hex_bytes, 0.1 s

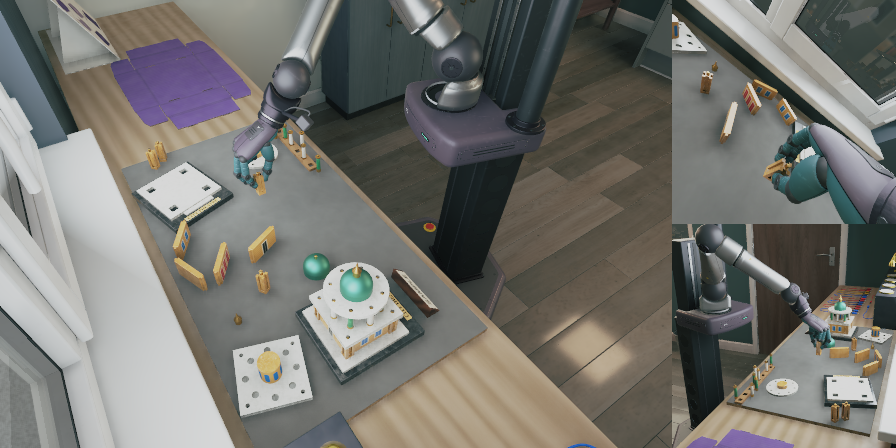R -182 686 792, 0 100 0, -84 0 -54, 13, tips 15 32 124, 24 60 125, 6 61 125, -10 43 56, -22 42 51. Base. Camera 798, 0 73 69, 100 1 0

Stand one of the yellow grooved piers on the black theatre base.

70E8967F88007FB78DFF6800800800800800800800800800800800800800800800800800800
